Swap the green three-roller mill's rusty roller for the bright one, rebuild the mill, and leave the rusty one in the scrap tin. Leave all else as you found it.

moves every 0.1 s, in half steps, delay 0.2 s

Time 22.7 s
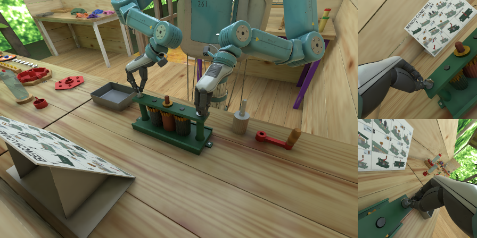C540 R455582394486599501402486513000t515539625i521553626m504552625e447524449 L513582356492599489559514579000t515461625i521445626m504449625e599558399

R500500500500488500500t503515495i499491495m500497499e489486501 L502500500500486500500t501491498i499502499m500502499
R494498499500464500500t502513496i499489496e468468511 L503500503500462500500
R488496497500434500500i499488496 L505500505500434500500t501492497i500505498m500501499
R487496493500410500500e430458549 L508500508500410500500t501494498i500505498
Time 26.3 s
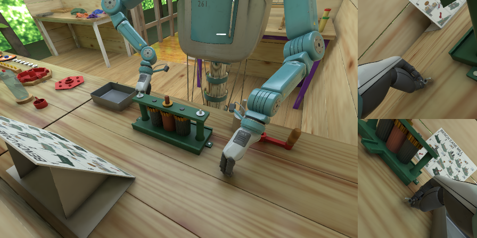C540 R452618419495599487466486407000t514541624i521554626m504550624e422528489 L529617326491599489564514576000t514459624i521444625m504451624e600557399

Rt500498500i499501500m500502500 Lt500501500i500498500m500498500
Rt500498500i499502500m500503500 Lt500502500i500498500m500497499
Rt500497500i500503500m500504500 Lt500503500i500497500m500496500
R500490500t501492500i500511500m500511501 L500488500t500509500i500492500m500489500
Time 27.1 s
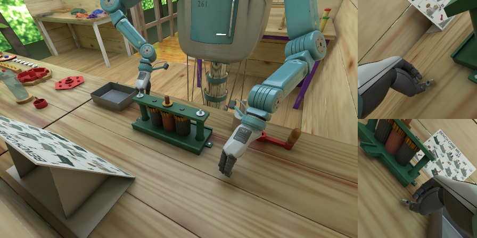C540 R452613419495599487466486407019t515530625i521567626m504563625e421526490 L529613327491599489563514576020t515470625i521432625m504438625e601557399

R500396500t500486500i500512500m500516501e479440519 L500388502i500489500m500483501
R501400494m500510500e484444515 L493394511i500496500m500488500
R504406484e489450503 L485406525502498499500
R506422467502502499500e497458479 L472426545505494497500
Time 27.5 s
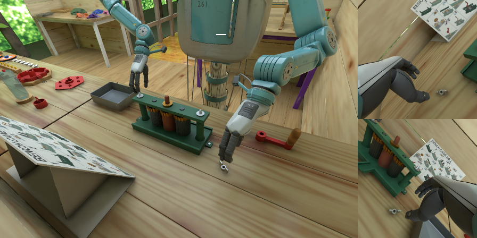C540 R452593419495599487466486407058t515511625i521584626m504583626e416515494 L529591327491599489563514576059t515490625i521413626m504418626e605554396

R507442448507508498500e504462450 L459448564508490494500
R510460426511514497500 L451470581510486492500
R516478409514518495500 L447486590510484492500
R519494406512518493500 L447498588510486494500
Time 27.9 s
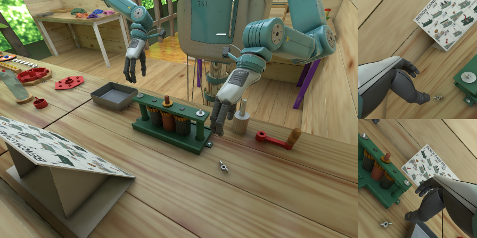C540 R453578411496599490462489408061t515509625i521585626m504585626e416506489 L523577338494600492560509580062t515492625i521414626m504414626e603552394

R516506419510516494500 L454506577510486494500
R510522443507510496500 L465520559508490494500
R506540467 L476538539505496497500
R502550482500502500500e515524481 L489552520
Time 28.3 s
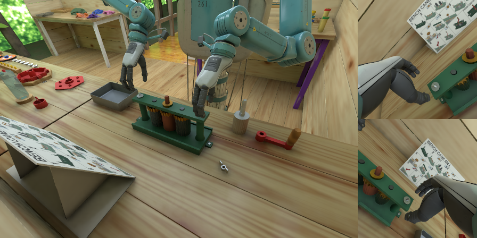C540 R456577395499600498452498412061t515509625i521585626m504585626e422504470 L514576354499600498552502586062t515492625i521414626m504414626e591556397

R501550494e512522486 L496552507
R502536499 L500540502
hold
L500504500
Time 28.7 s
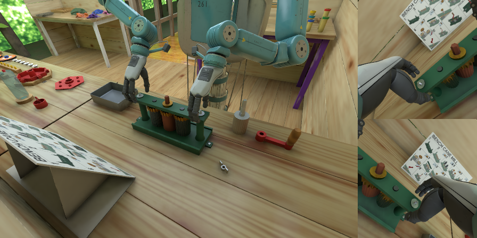C540 R457587390500600500450500413061t515509625i521585626m504585626e426509464 L511587360500600500550500587062t515492625i521414626m504414626e589560402

R500500502
hold
Rt500504500i500496500m500495500 Lt500493500i500504500m500505500
R500502500 L500502500
Rt500504500m500495500 Li500504500m500505500
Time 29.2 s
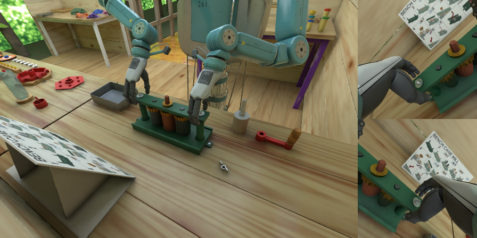C540 R457588390500600500450500413061t515509625i521585626m504585626e427510464 L511588360500600500550500587062t515491625i521414626m504414626e590560402

R500502500t500504500i500496500m500495500 Lt500496500i500505500m500505500
Ri500495500m500494500 Lt500497500m500505500
Rt500503500i500495500 Lt500497500i500505500m500505500
Rt500504500i500495500m500499500 Lt500496500i500505500m500506500
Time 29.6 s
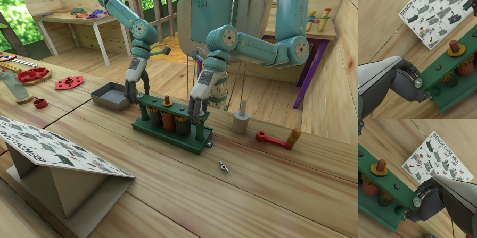C540 R457588390500600500450500413051t515513625i521580626m504579626e427511464 L511588360500600500550500587049t515484625i521420626m504421626e590560402

Rt500504500i500499500 Lt500501500i500506500m500501500
Rt500504500 Lt500495499i500504499m500502499
Rt500506499i500494499m500496499 Lt501482497i500510498m500506498
Rt501517496i500485497m500491497 Lt502470492i499517496m500510497
Rt502529492i500478494m500487496 Lt503467491i499520495m501512497
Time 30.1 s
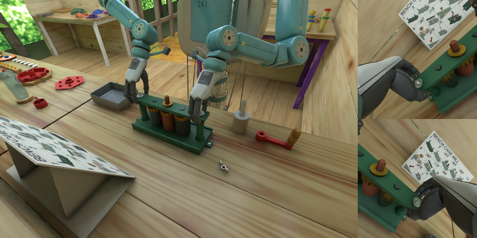C540 R457588390500600500450500413045t515517625i521577626m504577626e427511464 L511588359500600500550500587044t515483624i521424625m504424625e590560402

Rt503532491i499477494m500487497 Lt503467490i499522494m501513496
Rt503532491i499477494
R500498500
Rm501488497
R500490500 L500490500
R500476500 L500476500e499490489
R500460500 L500460500
R500448500 L502450500
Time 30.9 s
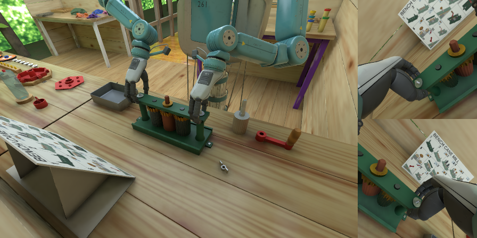C540 R457588390500600500450500413042t515518624i521575625m504575625e427511464 L511588360500600500550499587042t515481624i521425625m504424625e590560402

R500444500 L500444500
R500444500 L500442500
R501444502 L501444502
R504446509 L504448507
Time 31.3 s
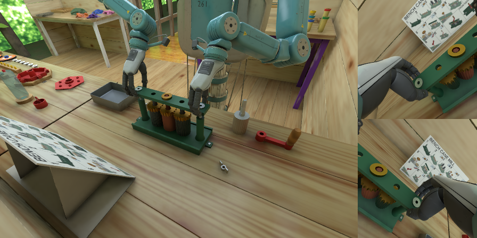C540 R457580390500600500450500413042t515518624i521574625m504575625e425506465 L511579359500600500550500586042t515481624i521425625m504424625e588558399

R511458521e494476509 L511460521
R523478539e493484511 L523480541
R536498563e492498515 L536498561
R546506581e489508520 L546504580
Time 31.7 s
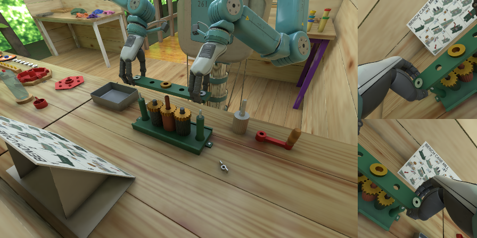C540 R458569392500600500450500413042t515518625i521574625m504575625e424501467 L512569361500600500550500586042t515481624i521425625m504424625e587556397

R550514589e492518517 L550512589
R549524586e498524508 L549524586
R542540572e504534501 L542542572
R532560553e509546496 L532562553
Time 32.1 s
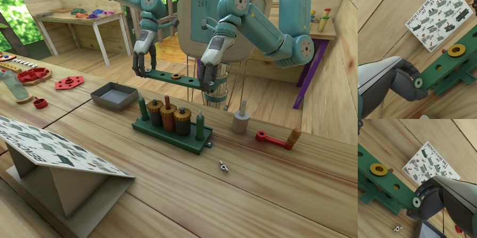C540 R466570405500600499450500413042t515518625i521574625m504575625e422502471 L519570374500600500550500586042t515481624i521425625m504424625e595561403

R520580534e511554497 L520580534
R508596516e517560496 L508594516
R503604505e519560497 L503604505
R500606502e521558497 L502606500
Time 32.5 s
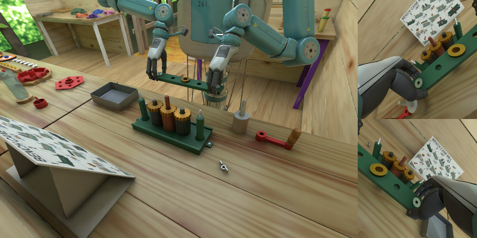C540 R474581419500600500450500413042t515518625i521574625m504575625e423512470 L527581388500600500550500587042t515481624i521425625m504424625e607565413

R500598500e523556498 L500600500
R500586500e523550499 L500588500
R500568502e521538499 L500568500
R500544502 L500544500
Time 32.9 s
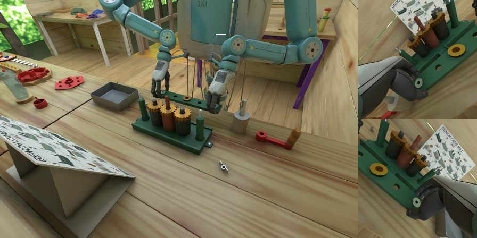C540 R474606420500600500450500413042t515518625i521574625m504575625e428524470 L528606389500600500550500586042t515481624i521425625m504424625e613566420

R500522500 L500524500
R500506500
R500498500
hold
